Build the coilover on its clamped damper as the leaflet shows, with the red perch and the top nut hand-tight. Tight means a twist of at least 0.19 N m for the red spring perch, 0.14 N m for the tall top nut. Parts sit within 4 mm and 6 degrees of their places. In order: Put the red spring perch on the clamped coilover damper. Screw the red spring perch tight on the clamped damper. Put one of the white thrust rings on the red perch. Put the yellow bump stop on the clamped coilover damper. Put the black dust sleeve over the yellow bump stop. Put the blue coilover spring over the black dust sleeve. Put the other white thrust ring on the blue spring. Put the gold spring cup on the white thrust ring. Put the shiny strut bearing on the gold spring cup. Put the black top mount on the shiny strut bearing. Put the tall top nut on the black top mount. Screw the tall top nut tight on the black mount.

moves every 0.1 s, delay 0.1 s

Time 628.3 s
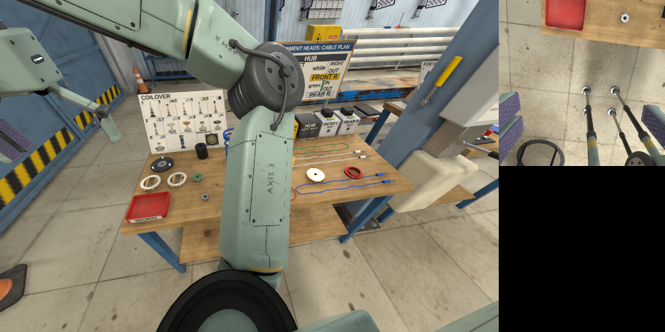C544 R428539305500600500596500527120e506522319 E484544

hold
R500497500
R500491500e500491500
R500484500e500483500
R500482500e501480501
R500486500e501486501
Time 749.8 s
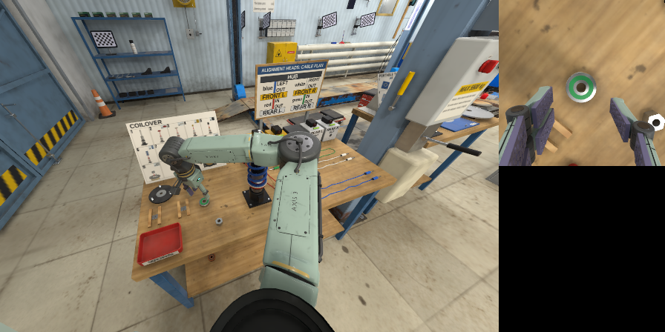C541 R448632363508598516589500455063e530560331 E517541

hold
hold
R501506501
R501514502
R502525504
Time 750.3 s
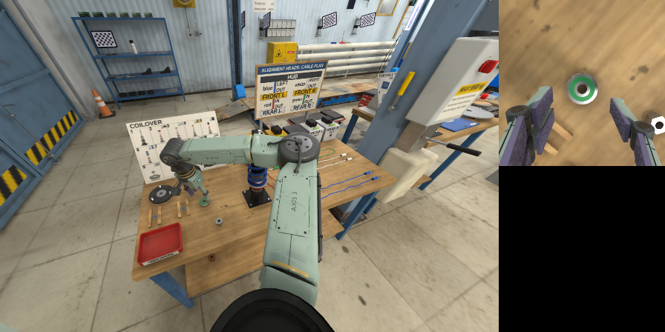C541 R449634364508598516589500455063e530560331 E517541

R502531505
R502529504
R502520503
R501510502
hold
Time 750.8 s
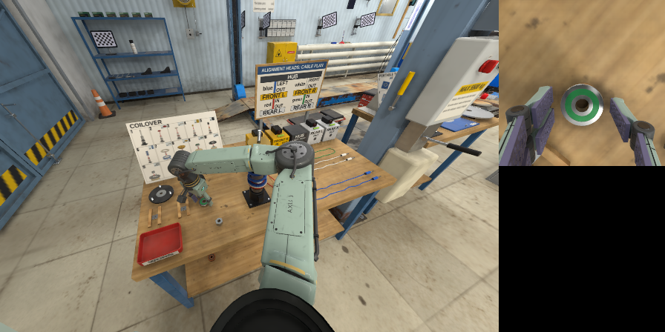C541 R450647366508598516589500455063e530567333 E517541

hold
R500500500500500500472
R500500500
hold
hold
hold
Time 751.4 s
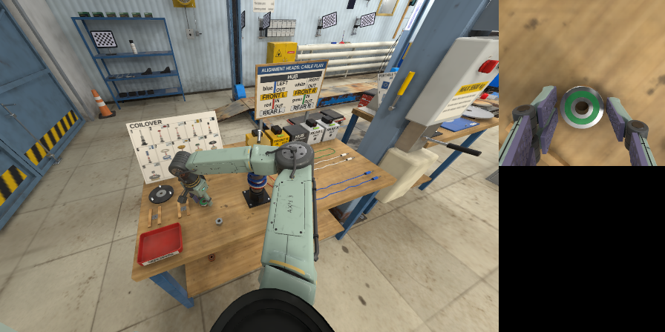C541 R450647366508598516589500454051e530567333 E517541

hold
hold
hold
R500499500
R500494500
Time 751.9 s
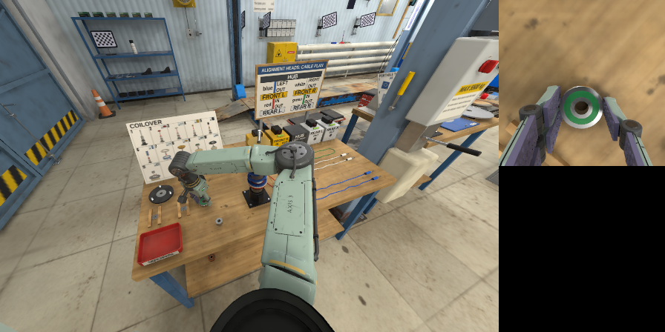C541 R450647366508598516589500454046e530567333 E517541

R500487500
R501475500
R504465501
R508455502
R513449503
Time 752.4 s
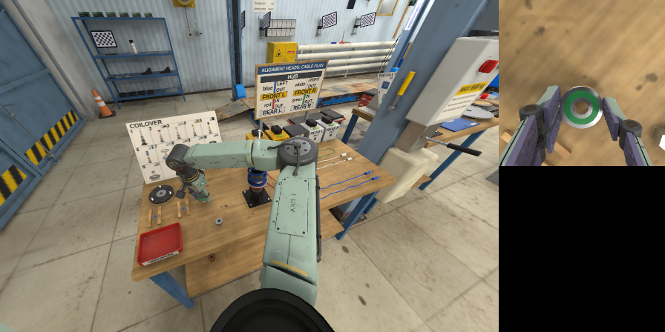C541 R450638366508598516589500455046e531562331 E517541

R516446504
R519446504
R519448504
R520446505
R522448505
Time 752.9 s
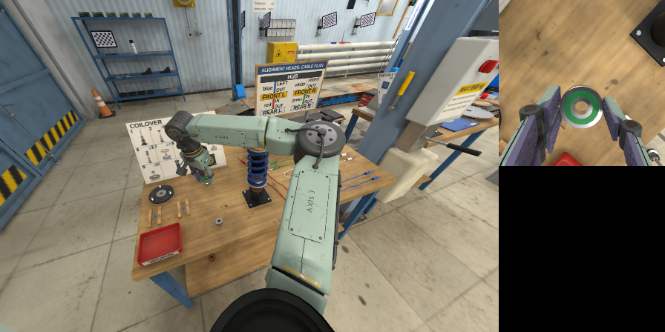C541 R459611368508598516589500455046e538549325 E517541

R524449505
R527450505
R529451504
R531452504
R532454505
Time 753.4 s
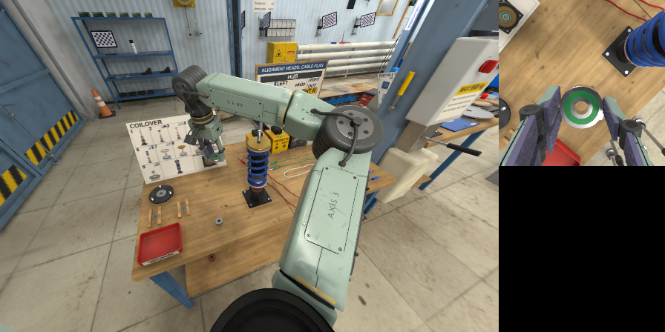C541 R472584370507598516589501455046e545538317 E517541

R534456505
R536456504
R537456504
R536459504
R537469505
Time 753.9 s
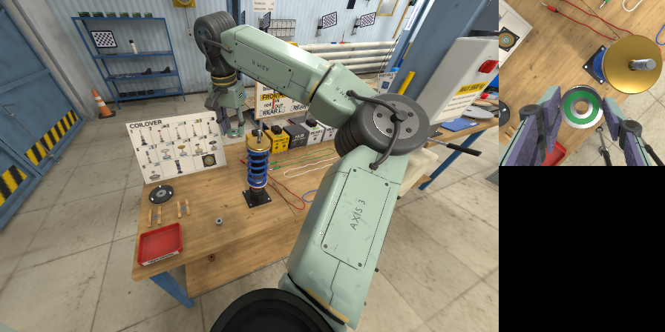C541 R490561372507598516589500455046e551531309 E517541

R537480504
R534496503
R526508502
R515514502
R506513501
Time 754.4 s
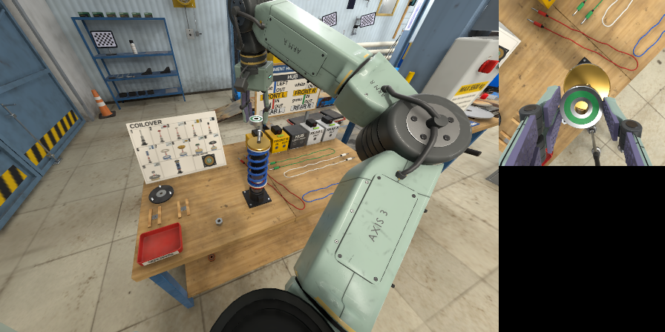C541 R507553374508598516589500455046e557530303 E517541

R501508500
hold
R500500500
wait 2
R500503500
R500507500
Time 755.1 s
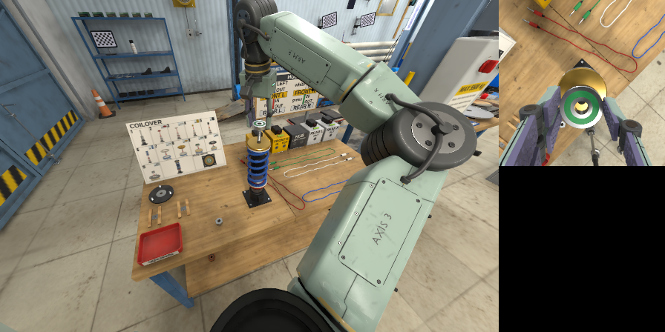C541 R509557374508598516589500455046e559532302 E517541

R500511500
R500512500
R500513500
R500513500
R501513500
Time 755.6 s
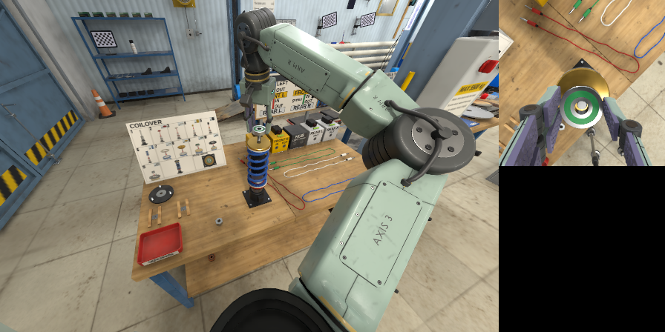C541 R509562374508598516589500455046e561534302 E517541

R500513500
R500513500
R500513500
R500511500
R500509500
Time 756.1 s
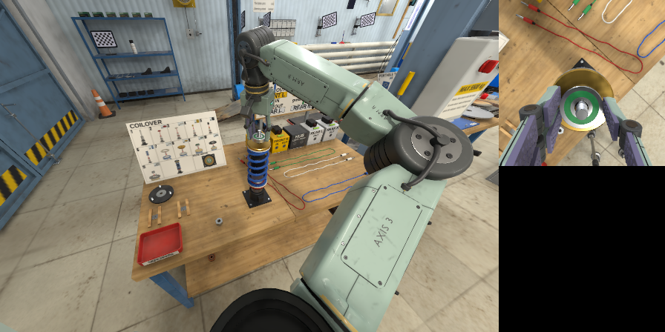C541 R509569374508598516589500455046e563538303 E517541

hold
R500502500
hold
hold
R500501500500500500516
hold
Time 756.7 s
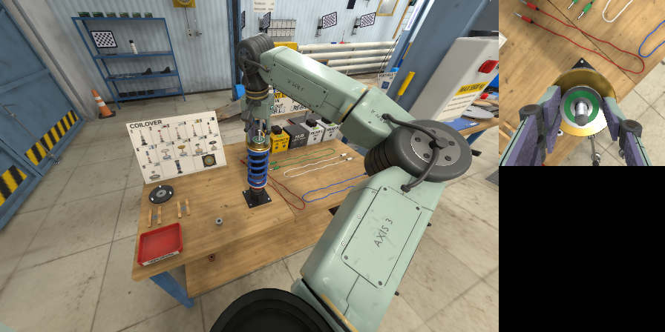C541 R509572374508598516589500454046e564539303 E517541

hold
hold
hold
hold
R500497500
R499491500
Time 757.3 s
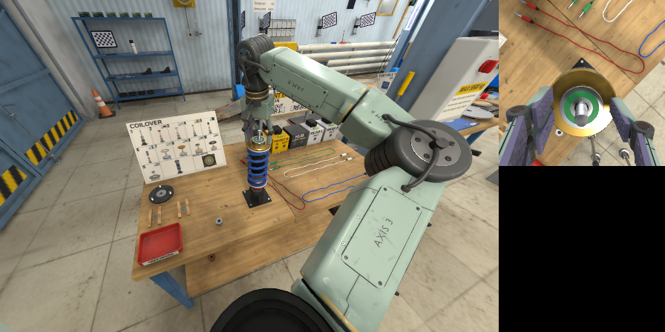C541 R509572374508598516589500454062e564539303 E517541

R495485498
R488481496499500500500
R476485493499500501540
R463494490499500501540
R453507489498500501540
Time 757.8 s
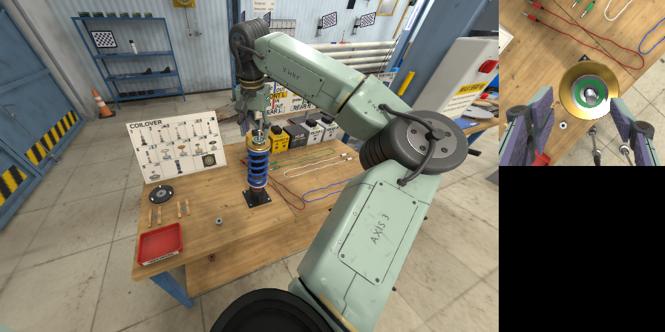C541 R504565373507599515589500454062e560535304 E517541

R448517492498500501540
R449526496498500501540
R450531499498500501539
R452532501498500501500
R451534502498500502500
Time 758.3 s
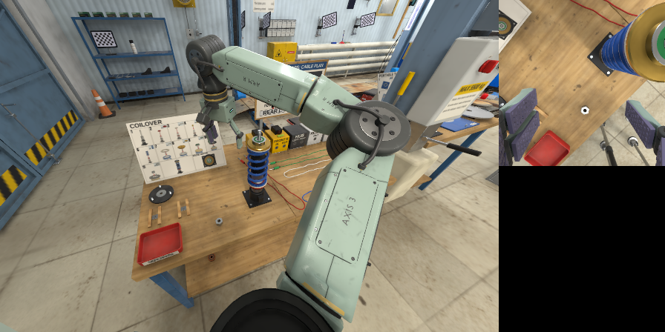C541 R478574369506599512589500454098e548536314 E517541

R453533503
R454533503499500502500
R452534503498500501500
R452534504498500501500
R453534504499499502500
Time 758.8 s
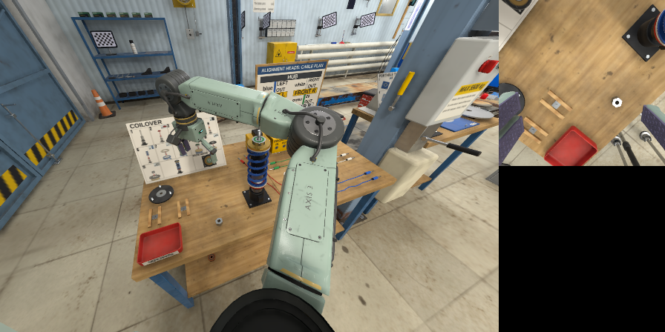C541 R453592371505600508589499454120e530543326 E517541

R453535504499499502500
R454535505499500502500
R455535506499500502500
R455536507499500502500
R455536508498500502500
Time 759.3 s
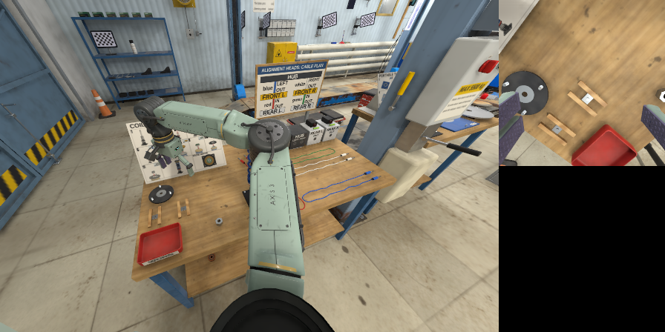C541 R429610373503600504589500454120e509553333 E517541

R454537508
R454537508499500501500
R458534508499500501500
R463531508499500502500
R472524507
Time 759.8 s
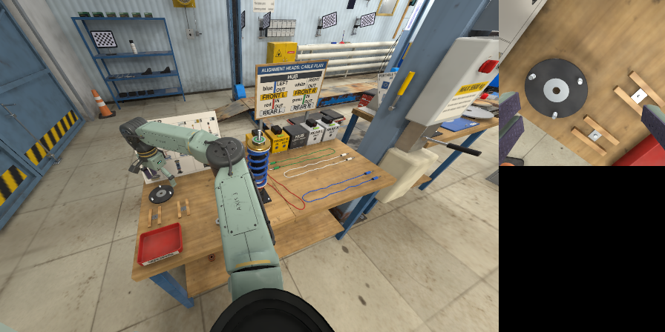C541 R405629377502600500589499454120e484566334 E517541

R481517505
R490508504
hold
R499500501
hold
